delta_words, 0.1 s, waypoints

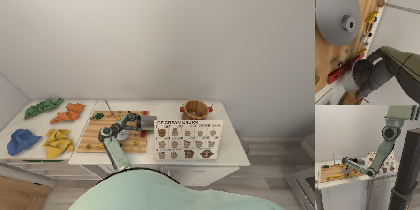R -145 768 499, 89 38 24, -32 16 94, 115, tips 19 -12 148, 31 123 150, 8 125 150, -13 48 80. Base. Head -25 49. Camera 872, 0 75 66, 100 0 0

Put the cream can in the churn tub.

R right 10 down 5 away 2 tipaway 0t500500500i500501500m500500500r500500500 B501500500 E505500
